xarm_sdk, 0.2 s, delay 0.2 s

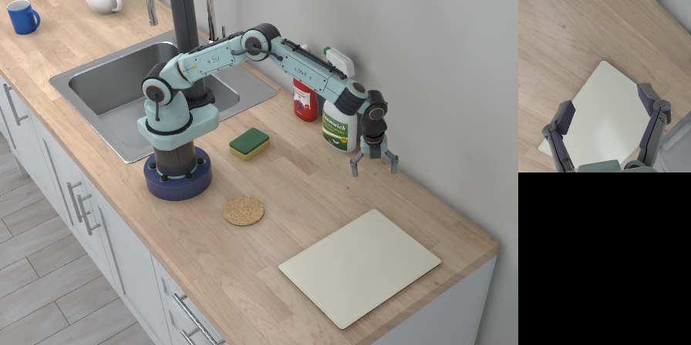R 412 278 1058, -6 15 -99, 61 78 8, 73. Camera 1222 -557 2073, -63 41 -66, 59 81 -6
arm.set_servo_cartesian([412.1, 277.9, 1058.4, 175.5, -7.9, 142.5])
arm.set_gripper_position(670)

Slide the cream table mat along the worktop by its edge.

arm.set_servo_cartesian([457.5, 305.3, 1000.8, 176.4, -15.5, 112.1])
arm.set_gripper_position(642)
